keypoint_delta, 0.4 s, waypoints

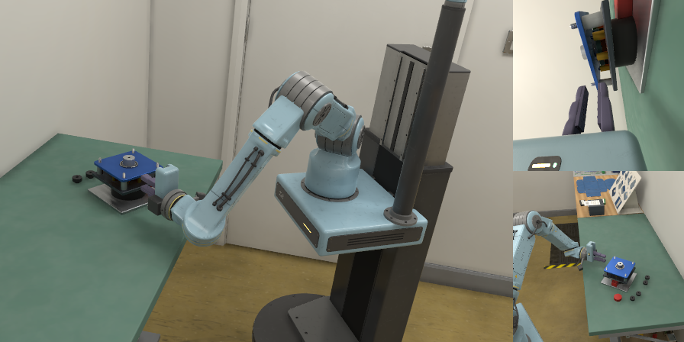R -182 619 1135, -73 0 69, 0 100 1, 16. Base. Camera 692, 5 44 90, 99 -11 0

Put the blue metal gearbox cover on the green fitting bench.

R465497536498500499498500499 B500500500
